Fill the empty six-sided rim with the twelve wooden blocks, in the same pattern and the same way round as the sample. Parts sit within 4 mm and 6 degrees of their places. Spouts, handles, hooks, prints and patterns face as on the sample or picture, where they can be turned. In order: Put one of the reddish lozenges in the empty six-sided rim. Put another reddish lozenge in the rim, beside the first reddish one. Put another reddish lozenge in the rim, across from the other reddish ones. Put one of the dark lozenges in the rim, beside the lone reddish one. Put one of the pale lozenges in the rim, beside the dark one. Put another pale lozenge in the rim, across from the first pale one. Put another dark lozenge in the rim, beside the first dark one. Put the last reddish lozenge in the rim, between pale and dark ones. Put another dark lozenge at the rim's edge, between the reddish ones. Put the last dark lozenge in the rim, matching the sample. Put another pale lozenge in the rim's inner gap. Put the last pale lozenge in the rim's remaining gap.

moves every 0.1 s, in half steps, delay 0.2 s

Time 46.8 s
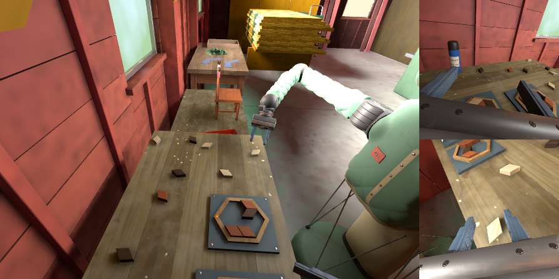C536 R562648443470563428408500539053e654603583 L536604279414511549550512586110e684654204

R502518500
R502504500
hold
hold
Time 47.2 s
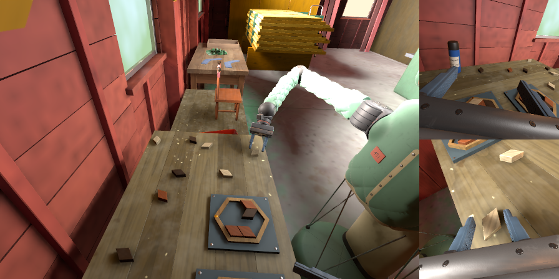C536 R562655443470563428408500538053e653605583 L536603279414511549550513586110e684654204

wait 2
R500508498500498500500
R498516496502496500477
R498514498
R500504500500500500500
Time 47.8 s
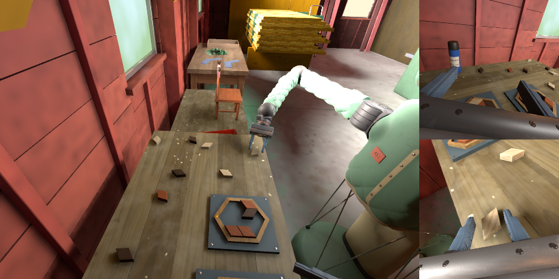C536 R561657442471563428407500537051e652605582 L536603279413511549550513586110e684654204

hold
hold
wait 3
R502476498
R501452494500498500500
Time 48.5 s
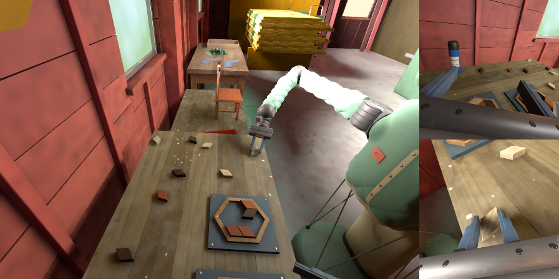C536 R561658442471563428407500537034e651605582 L536603279414511549550513586110e684654204

R497430474500496500500
R493422447500492500500e440466480
R490434423500488500500e411454463
R487452406500486500500
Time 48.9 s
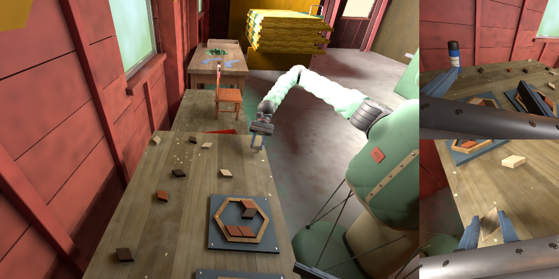C536 R561647438473563427406500535034e646601580 L536603279413511549550513586110e685654204

R484464394500486500500
R487472392498484500500
R487480392498480502500e385472426
R487486392498478502500
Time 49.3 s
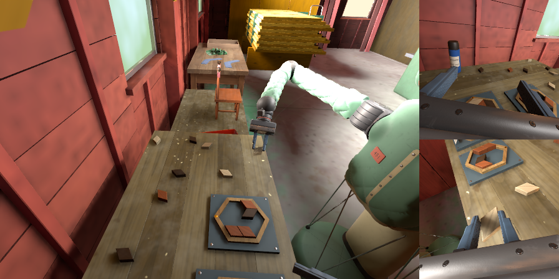C536 R557638418481564425403500525034e623593569 L535604279413511549550512586110e684654204

R487490390500476500500
R486496394500476500500
R486498396498474500500e401512408
R488502394498472500500
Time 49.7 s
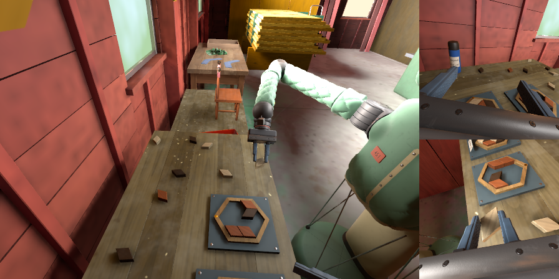C536 R554636394494564423400500508034e601590552 L535604279413511549550512586110e685654204

R489504392498470502500
R486510394500468502500
R486516398500466500500e417550389
R490524402498464500500e425552386
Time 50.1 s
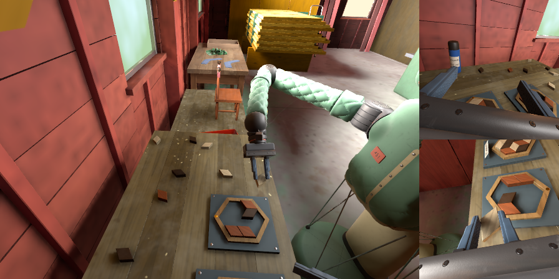C536 R551637371510563423401500487034e581595531 L535604279413511549550512586110e685654204

R492534419498468500500e440560400
R494542439500472500500e452564413
R497536470500478502500e469550443
R501530490500486502500e485534468
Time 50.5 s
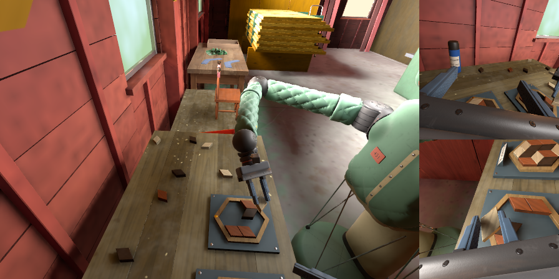C536 R548644352529563428407501463034e569606511 L535604279413511549550512586110e685654204

R500514502498494500500
R502500502
R504498502500500500500
hold
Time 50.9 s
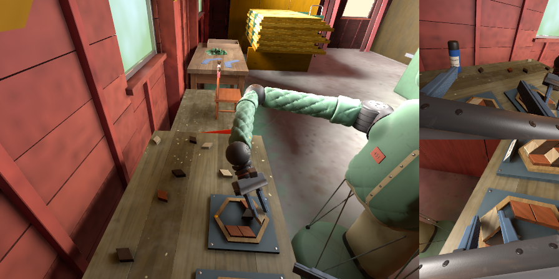C536 R547649349536563431411500454034e567610507 L536603279413511549550513586110e685654204

hold
R502498500
R502500500
R502504500
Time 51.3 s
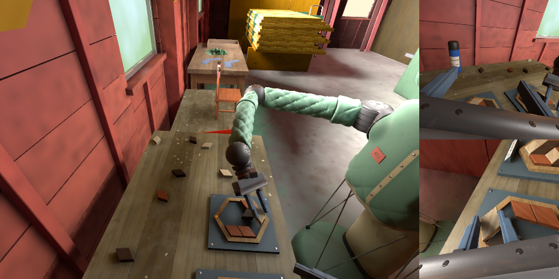C536 R548649349536563431411500455034e567610507 L536603279413511549550512586110e685654204

R502506502
R504508502
R504508502
R502508502
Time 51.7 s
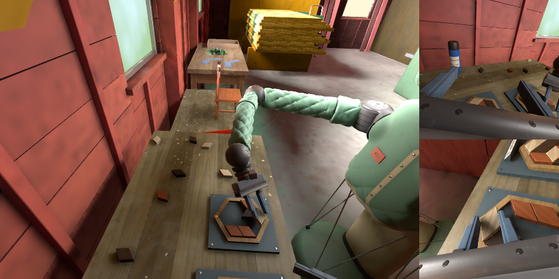C536 R548651349535563431411500455034e567611507 L535603279413511549550512586110e685654204

R502508502
R502508502
R504508502
R504506502
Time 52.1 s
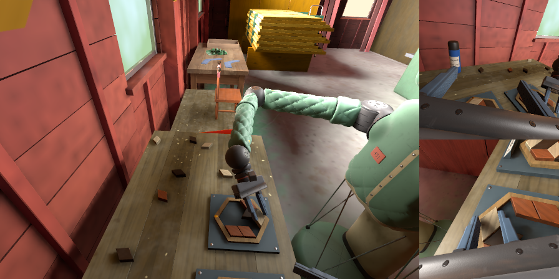C536 R548653349535563431411500455034e567612507 L535603279414511549550513586110e685654204

hold
hold
R502498500500500500510
R502498500500500500507
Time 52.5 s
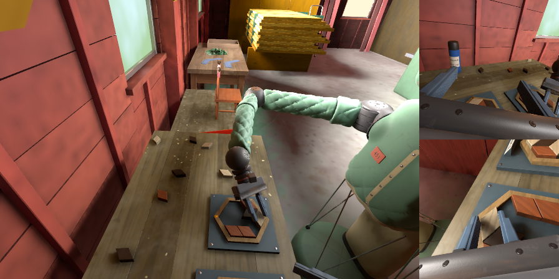C536 R548655349535563431411500455034e567613507 L535603279413511549550513586110e685654204

hold
hold
hold
hold
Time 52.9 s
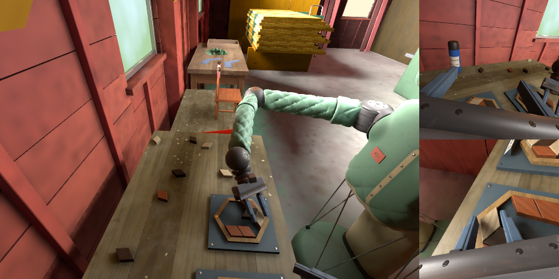C536 R548655349536563431411500455041e567613507 L536603279413511549550512586110e685654204

R502480502
R499466506500500500512
R491462529500504500500
R478470556500512500500e520484544
R466480583500518502500e534486568
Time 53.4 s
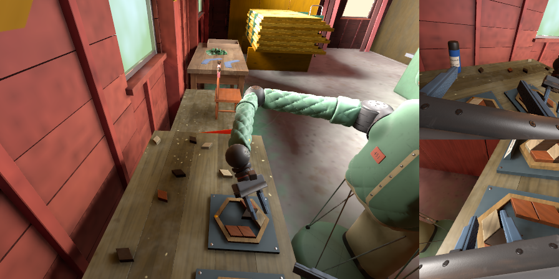C536 R547650351535563431410501456041e568611509 L535604279414511549550512586110e684654204

R458488600500524502500e543494579
R455494608500530500500e550492583
R458494604500532500500e552488580
R456496604500536500500e555490576
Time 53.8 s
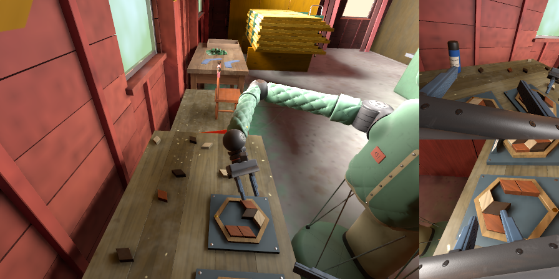C536 R538647370522563426404500471053e578607527 L536603279414511549550513586110e685654204

R458496600500538500500e555488570
R458498596500540502500e558484568
R463498589500540502500e554482560
R464498583500538500500e546476545
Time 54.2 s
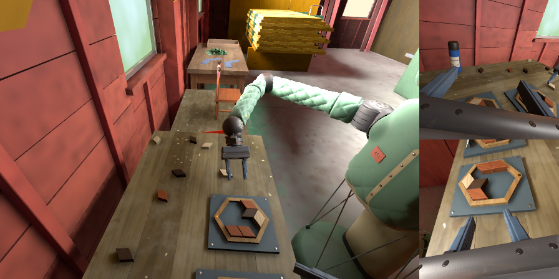C536 R529647391501563422400500499053e591603544 L536604279414511549550512586110e685655204

R466500577500538500500
R466500575500540500500
R471498571500540500500
R473500572500540500500
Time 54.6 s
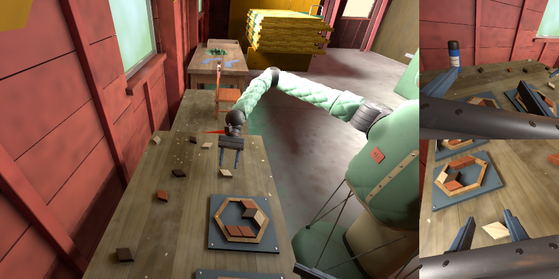C536 R521648407479563425404500527053e602597554 L536603279414511549550512586110e684655204

R473500566500540502500
R474500564500540502500
R474500562500540500500e521480514
R476502562500540500500e517492512
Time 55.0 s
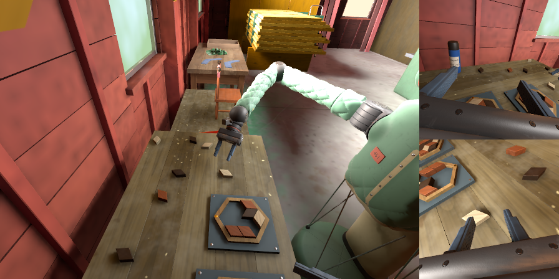C536 R515648422458562434415499553053e610592560 L536603279414511549550513586110e684655204

R476500558500540500500
R476504558500540500500
R478502556500540500500
R479502554500540500500
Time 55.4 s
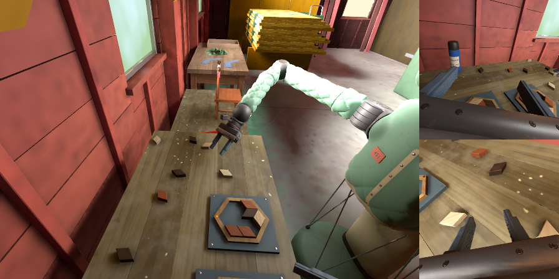C536 R510649434441562449434500575053e615592563 L536603279414511549550513586110e685654204

R479502554500540502500e498518502
R481504552500538502500e494514497
R481504550500538500500e490510495
R481508550500540500500e485512490
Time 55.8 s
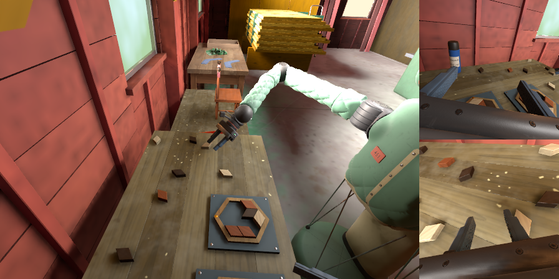C536 R505650445429562468458500591053e616596565 L536603279413511549550513586110e685654204

R481506546500538500500e481512488
R486512541500536500500e479510486
R490514535500532502500
R494514521500524502500
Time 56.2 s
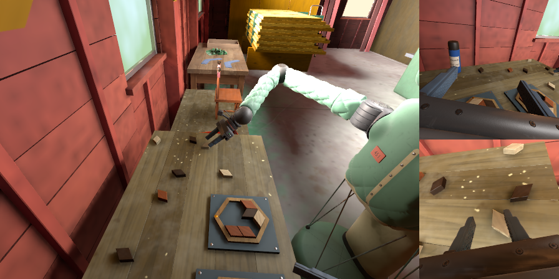C536 R501652455423562488485500599053e614598564 L535603279413511549550513586110e685654204

R499510510500516500500
R502506504
hold
hold
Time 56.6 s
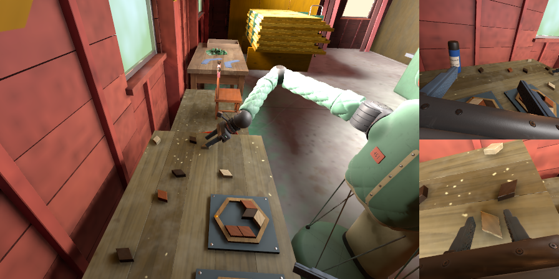C536 R500655457422562498497500600053e612600562 L535604279414511549550512586110e684655204

hold
R498508502500502500500
R496518502500504500477
R498516500
hold
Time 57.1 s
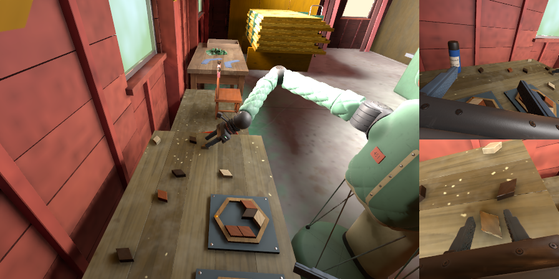C536 R499657457422562499499500600053e611601562 L536603279413511549550513586110e685655204

hold
hold
hold
hold
hold
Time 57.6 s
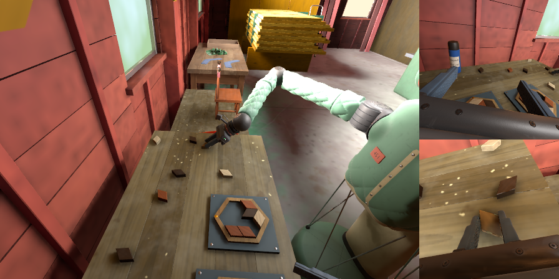C536 R499658457422562499499500600034e611601561 L536603279413511549550512586110e685655204

R502476496
R503454486500498500500e491478493
R509446455500488496500e478466480
R514448423501478494500e467468471
R518462401501472492500e457478464
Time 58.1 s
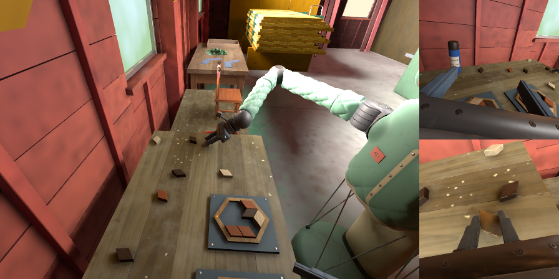C536 R500651453422563497495500600034e609597560 L536603279413511549550513586110e685654204

R519470393501470492500e452476457
R519480389501470494500e447476449
R519484391500470496500e447484447
R521486390500470496500e447490447
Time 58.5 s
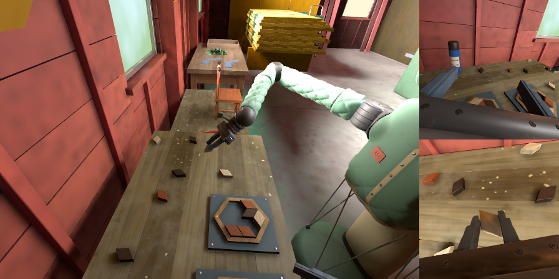C536 R503645430428567482475499597034e601591552 L535604279413511549550512586110e685654204

R521490390500470498500e446490440
R521492390500470500500e446490436
R521494390498470500500e448494437
R521496390498470500500e448498435
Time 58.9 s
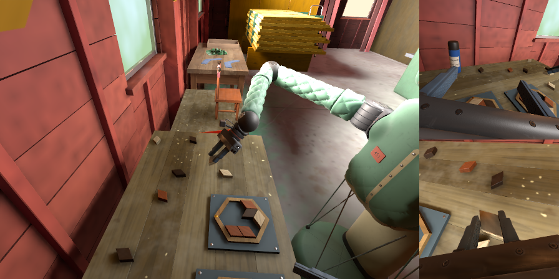C536 R507643407435569467454499589034e590588540 L535604279413511549550512586110e685654204

R521498392498470502500e450502435
R523500388498470504500e449506429
R523502390496470504500e453508431
R521506388496470504500e453508427
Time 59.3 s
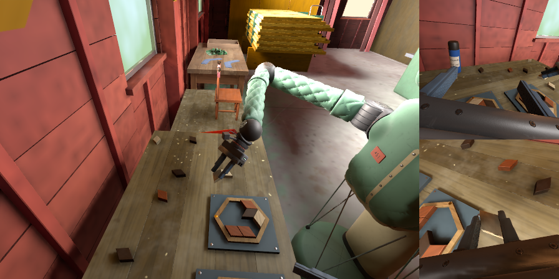C536 R511643383443568453436499577034e580587527 L535604279413511549550512586110e685654204

R521506392494470503500e455514425
R520510401493474505500e460520434
R518512419493478505500e467522443
R513516445496482504500
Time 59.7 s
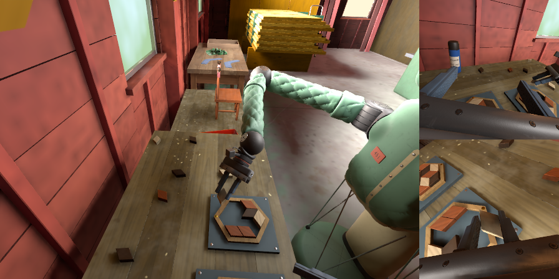C536 R515645359452564440422500562034e572589514 L535604279413511549550512586110e685654204

R509518471496488502500
R505510490
hold
hold
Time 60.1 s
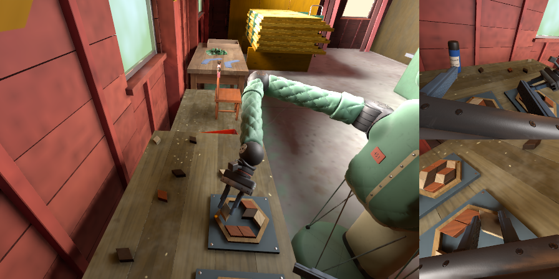C536 R517649351457562434416500555034e569592509 L535604279414511549550512586110e684654204

hold
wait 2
R500500502
R502504502
R502508502
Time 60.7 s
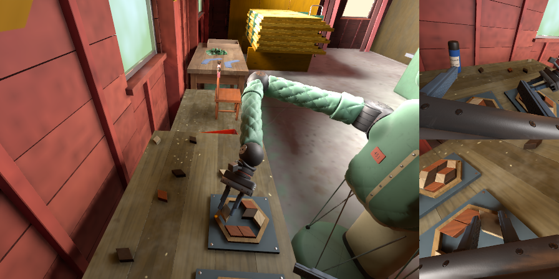C536 R517649351457562434416500555034e569593508 L536603279413511549550512586110e685654204

R502508502
R500508500
R502508500
R500508500
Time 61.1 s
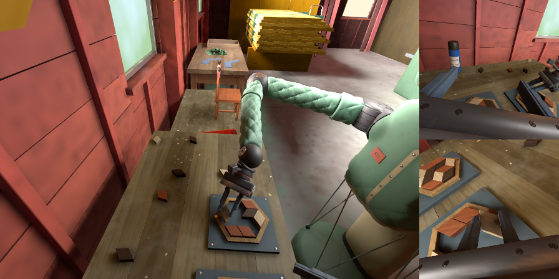C536 R516652351457562434416500555034e569595508 L536603279413511549550513586110e685654204

R498508502
R498506502e495500489
R500506500e495504491
Re495506491
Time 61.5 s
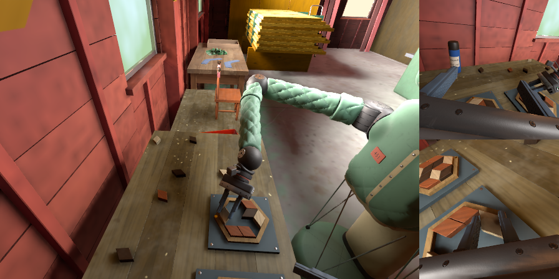C536 R516654351457562434416500555034e568596508 L535603279413511549550512586110e685654204

hold
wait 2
R502498502500500500510
R502498502500500500507
hold
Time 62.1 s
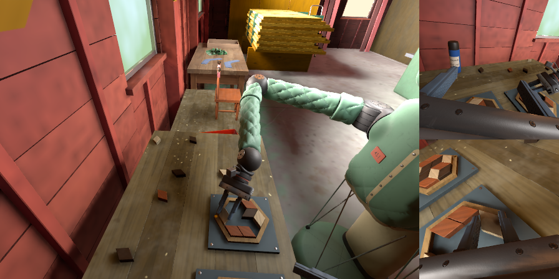C536 R516655351457562434416500555034e568596508 L536603279413511549550513586110e685654204

hold
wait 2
R502480502
R498464500500502502512
R479462492500510502500e491484473
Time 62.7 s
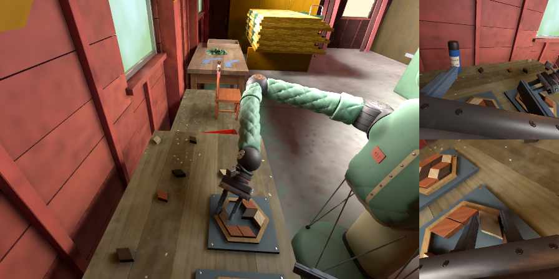C536 R516655351457562434416500555041e568595508 L535603279413511549550513586110e685654204

R454468481500518502500e482494456
R429478471498526502500e474508437
R411488469498532502500e469520423
R401494464500536502500e468520412
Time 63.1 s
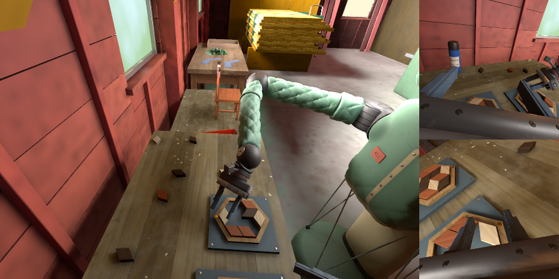C536 R509648348451562438421499562053e566593501 L536603279413511549550513586110e685654204

R403494464500536504500e469522405
R405494464498536504500e473520405
R405496466498536504500e474522395
R403498466498536504500e478524393
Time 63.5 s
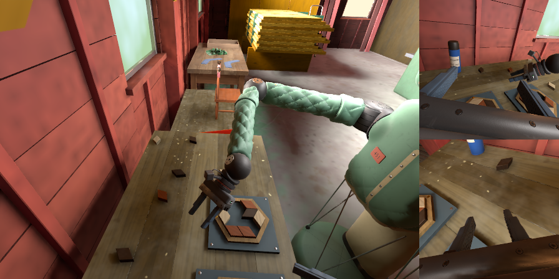C536 R488647340436561452439499579053e560596484 L535604279413511549550512586110e684654204

R403500464500536504500e482522382
R407502467500534504500e486524380
R407504465500534504500e492526375
R407506467498536504500e497526363
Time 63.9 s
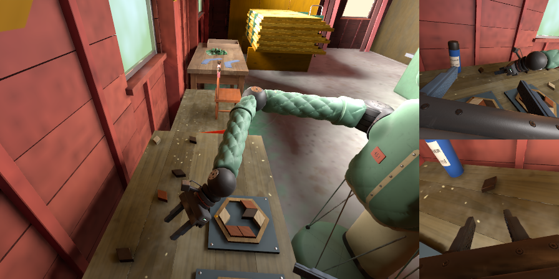C536 R467648332425559469461499592053e556599463 L535604279413511549550512586110e685654204

R409508467498536504500
R419512470500532504500
R434516477500526502500
R459518488500520502500
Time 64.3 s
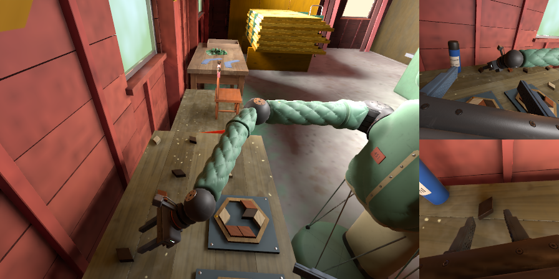C536 R447650324419558488485500599053e557604436 L535604279413511549550512586110e684654204

R480518498500514502500
hold
R500502504500502502500
hold
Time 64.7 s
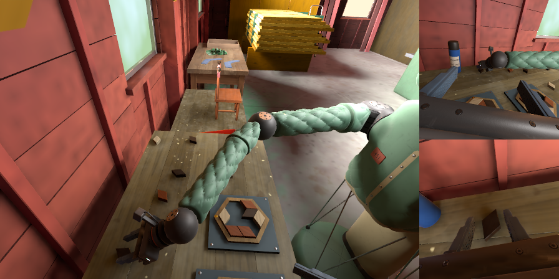C536 R439655321418557499498499600053e559607425 L535604279414511549550512586110e684654204

hold
R500508500500494500500
R498518498498490500477
R498514502498492500500
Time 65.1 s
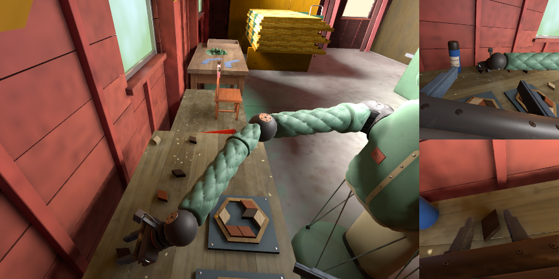C536 R439655321418557499498499600053e559608425 L536603279413511549550513586110e684654204

hold
hold
hold
hold
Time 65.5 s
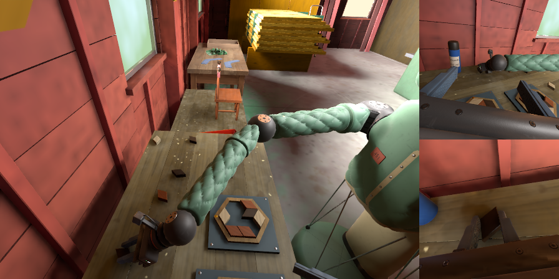C536 R438658321418557494493500600034e558610426 L536603279413511549550513586110e684654204

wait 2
R508476503
R518454506500498500500
R543444512500488500500
R570452519500478500500
